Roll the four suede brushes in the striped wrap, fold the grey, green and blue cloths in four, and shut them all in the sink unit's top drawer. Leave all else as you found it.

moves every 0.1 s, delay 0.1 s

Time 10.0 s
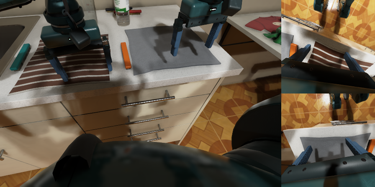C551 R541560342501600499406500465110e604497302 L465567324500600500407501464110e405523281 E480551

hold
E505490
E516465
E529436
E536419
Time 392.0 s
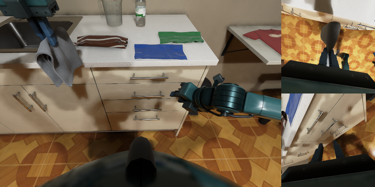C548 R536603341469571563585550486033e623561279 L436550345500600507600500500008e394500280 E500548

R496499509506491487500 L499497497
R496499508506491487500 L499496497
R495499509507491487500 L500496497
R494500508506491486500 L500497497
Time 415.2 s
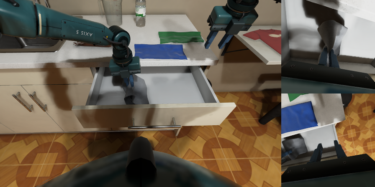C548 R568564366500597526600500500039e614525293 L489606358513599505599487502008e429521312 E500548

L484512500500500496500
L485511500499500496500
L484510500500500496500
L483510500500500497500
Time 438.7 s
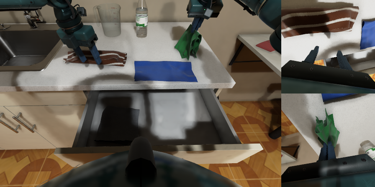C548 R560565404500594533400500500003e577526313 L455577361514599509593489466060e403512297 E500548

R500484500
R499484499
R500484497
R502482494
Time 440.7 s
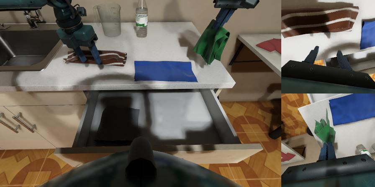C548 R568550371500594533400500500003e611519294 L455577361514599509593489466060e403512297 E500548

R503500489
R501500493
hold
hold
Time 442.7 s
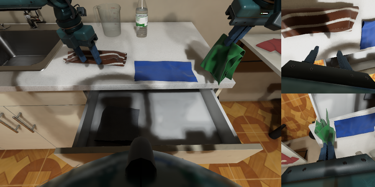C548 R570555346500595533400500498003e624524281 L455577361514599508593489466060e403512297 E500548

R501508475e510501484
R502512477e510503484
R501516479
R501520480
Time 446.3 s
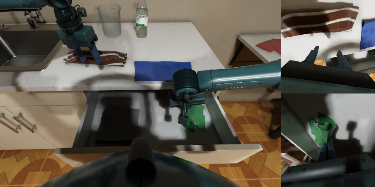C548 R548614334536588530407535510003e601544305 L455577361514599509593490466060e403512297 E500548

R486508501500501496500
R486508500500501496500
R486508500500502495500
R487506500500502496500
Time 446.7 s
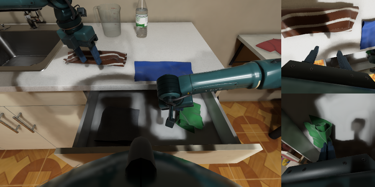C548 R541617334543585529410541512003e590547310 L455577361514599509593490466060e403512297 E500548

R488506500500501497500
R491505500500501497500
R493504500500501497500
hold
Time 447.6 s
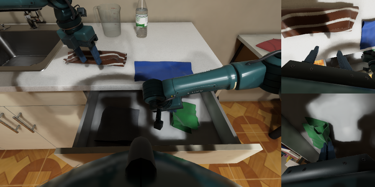C548 R538619334546584529411544514003e584549312 L455577361514599509593490463060e403512297 E500548

R507492500500499503500 L503497501501510502500
R508491500500499503500 L504496501502512502500
R509490499500499504500 L504495501502514501500
R510489499500499504500 L504495501502516501495
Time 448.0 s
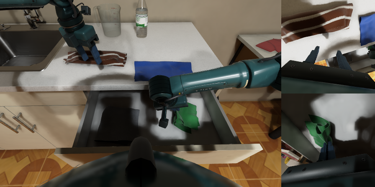C548 R541615334541586530409540512003e591546310 L457575362514599509584493447057e404512298 E500548

R511488499500499504500 L505495501502517502500
R511487499500498504500 L505495501502517502500
R511487499500498504500 L505496501503517502500
R511487499500499504500 L506497501503518502500
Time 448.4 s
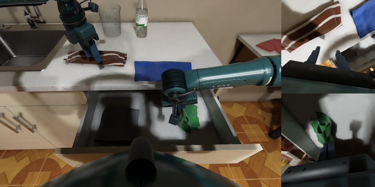C548 R546609334535588531406534510003e600542306 L459573362513599509568498426052e406513299 E500548

R510487499500499505500 L507497501502518502500
R510486499500498505500 L506497501502517502497
R509486498500498504500 L507498501502516502497
R508486498500499504500 L508498501501517501500
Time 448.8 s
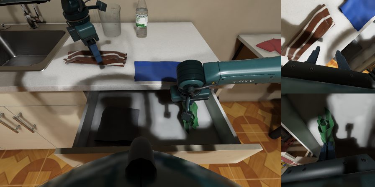C548 R551603333528591532404527507003e608539300 L462572362512599509546503411049e408513300 E500548

R509486498500499505500 L509498501501517501500
R508485497499498505500 L510498501502517502500
R508484497500498505500 L512498501502517502500e510498504
R508484497500498505500e515492484 L512499501501518502500e511498504
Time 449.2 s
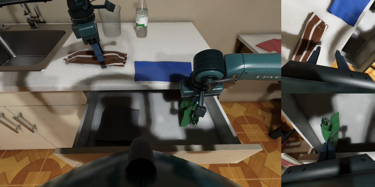C548 R554596332520593532402520505003e615536294 L467571363512599508520506402049e411513302 E500548

R508484497500498505500 L512499501501518502500
R508484497500499504500 L513499501502517501500
R508484497500499504500 L512500501502518502500
R508484498500499504500 L512500501501518502500
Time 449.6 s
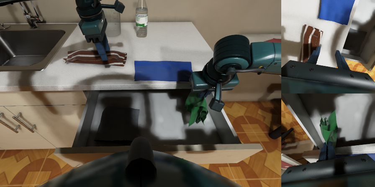C548 R558590331514594532401514503003e622533286 L471570363511599507496508400049e415514305 E500548

R508485499500499504500 L512500501501517502500
R508485499500499504500 L511501501502517502500
R508484499500499503500 L511502501502518502500
R507484499500499503500 L511502501502518502500
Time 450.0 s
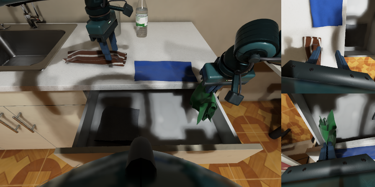C548 R561583330507594532400507501003e626532280 L476570364510599507468510406049e420515307 E500548

R508484499500499503500 L511502501502517502500
R508484499500499503500 L511502501502517502500
R508485499500499503500 L511502501501518502500
R508485500500499502500 L511503501501517502500
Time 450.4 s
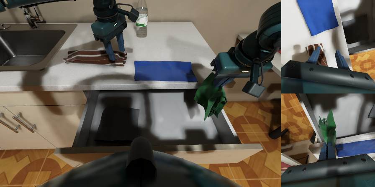C548 R565576330502595533400503499003e629532275 L481571364508599507444511418049e424516309 E500548

R509485501500499502500 L511503501501517502500
R510485501 L511503501501517502500
R511487500 L510503501501517502500e510501503
R512486501 L510504501501517501497e509500502
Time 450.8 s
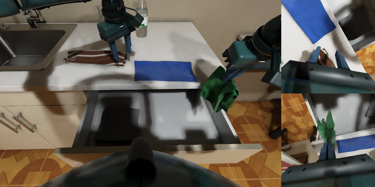C548 R569569330500595533400501498003e631531271 L486573365507600507424509436049e428517311 E500548

R514486502 L510504500501518501500
R515486502 L510504500501518501497
R516486502 L511504500500518502500
R516487502 L511504500500518502496
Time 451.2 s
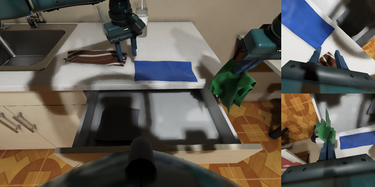C548 R575563331500595532400501498003e632530267 L491574365507600506409509460044e433519312 E500548

R516487502 L510505501501517501500
R515488503 L509505501501516501497
R514489503 L508504500501515501500
R513491502 L507503500501513501500
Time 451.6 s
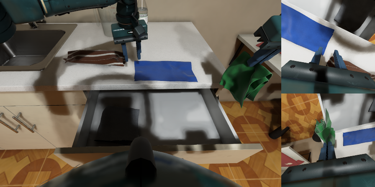C548 R582557332500595532400501498003e633530264 L495576365506600505401506485037e437521313 E500548

R510492501 L506503500500510501500
R508494501 L504503500500508501500
R504497500
R501499500 L501500500500501500500
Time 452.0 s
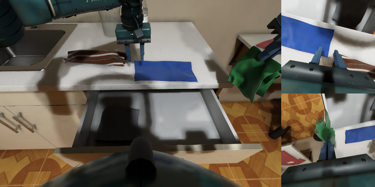C548 R586554332500595532400501498003e634530263 L497578365505600505400505500037e438522313 E500548

hold
hold
hold
hold
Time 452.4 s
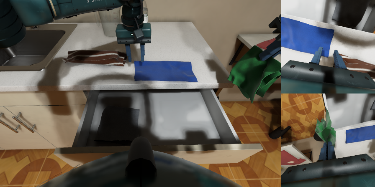C548 R586554332500595532400501498003e634530263 L498578365505600505400505500037e439522313 E500548

hold
hold
hold
hold
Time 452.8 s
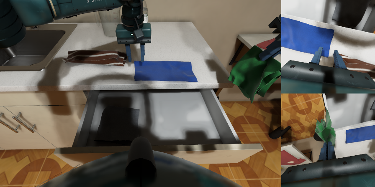C548 R586554332500595532400501498003e634530263 L498578365505600505400505500037e439522313 E500548

L501505501499500499497
L502511502
L503516503498500499500
L503517504498500499500
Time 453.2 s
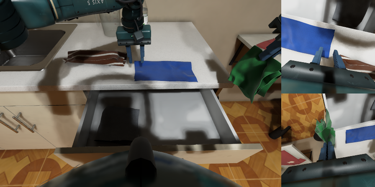C548 R586554332500595532400501498003e634530263 L498582366506600503400506500034e440524314 E500548

L502516503
L501513502
L501510501
L501508501
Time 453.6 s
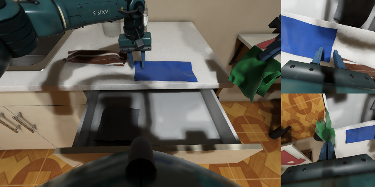C548 R586554332500595532400501498003e634530263 L499588367507600502400507500034e441528315 E500548

L500508501
L500508501
L500506501
L500504500
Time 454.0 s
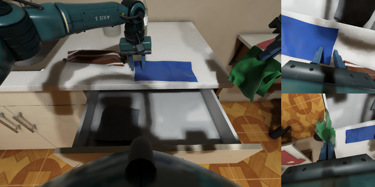C548 R586554332500595532400501498003e634530263 L499591368507600502400507500034e441529315 E500548

hold
hold
hold
hold
L501503500499500499495
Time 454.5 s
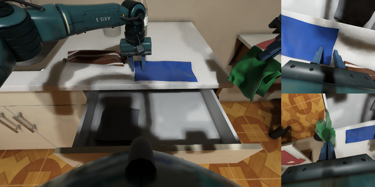C548 R586554332500595532400501498003e634530263 L499591368506600502400506500034e442529315 E500548

L502503500
L505502500500500499493
L506502500500500498500
L505502500500500497494
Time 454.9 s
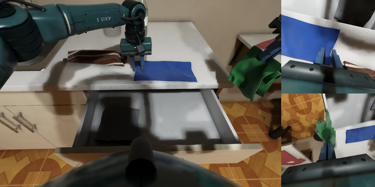C548 R586554332500595532400501498003e634530263 L500591368508600502400508500019e442530315 E500548

L504502500500500496500
L504502500500500496495
L505503500500500495500
L505503500500501495495
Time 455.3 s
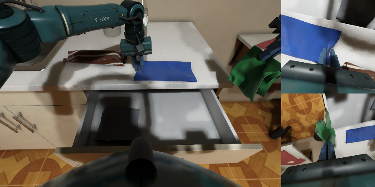C548 R586554332500595532400501498003e634530264 L501591368512599502401512500013e440531315 E500548

L505503500
L504503499500500498497
hold
hold
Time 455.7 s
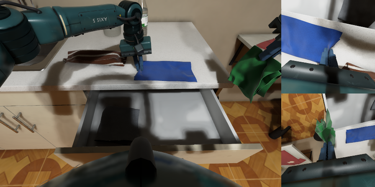C548 R586554332500595532400501498003e634530263 L501591368515599502401515500005e439531315 E500548

hold
L502503499500500499497
L502503499499500499504
L502503500499500500504
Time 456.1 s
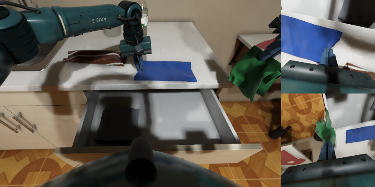C548 R586554332500595532400501498003e634530263 L501591368516599502401516500004e439531315 E500548

hold
hold
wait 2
L502500500
L502496500
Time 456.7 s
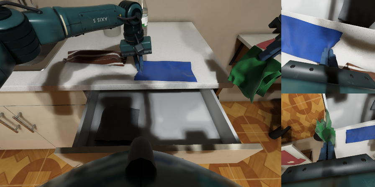C548 R586554332500595532400501498003e634530263 L502591368515599501401515500004e440531315 E500548

L501492500500500501500
L501489499
L501487499500500501500
L501486500500500502500
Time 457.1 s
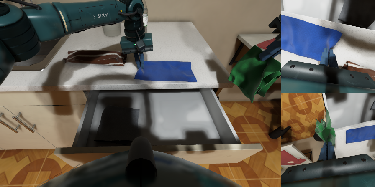C548 R586554332500595532400501498003e634530263 L502586368514599501401514500004e441529315 E500548

L502485501
L502484500500500502500
L502482500501500502500
L502481500501500502500
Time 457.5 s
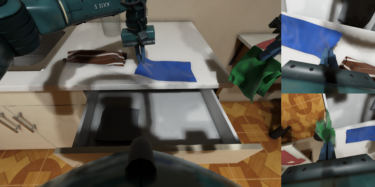C548 R586554332500595532400501498003e634530263 L503578368511599502401511500004e443525315 E500548

L503479500501500502500
L503477500501500502500
L503476500501500502500
L503475500501500503500e511484495
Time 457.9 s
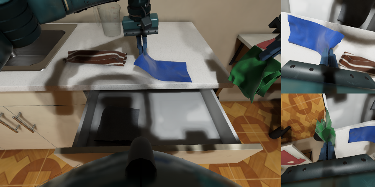C548 R586554332500595532400501498003e634530263 L505568368508600503400508500004e447520313 E500548

L502474499501500503500
L501475499502500502500
L500474499502500502500
L500474499501500502500
